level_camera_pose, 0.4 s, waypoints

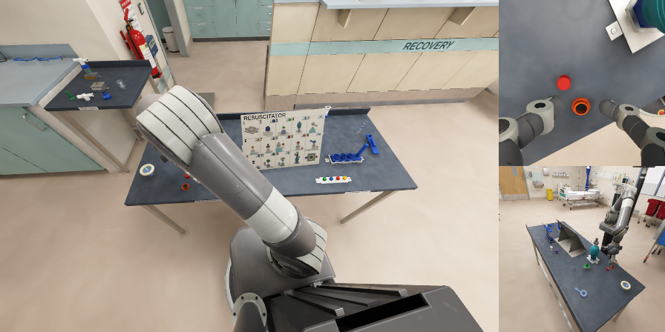R -310 678 453, 5 100 -3, 86 -6 -50, 41, tips 0 -33 176, 30 125 157, 0 31 178, -30 123 159. Base. Camera 781, 0 82 57, 100 0 0
R422670363505600497586494450041t500500500i500500500m500500500r500500500 B500500500

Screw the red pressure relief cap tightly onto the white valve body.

R416676366504600497586495450041i500500501r500501499
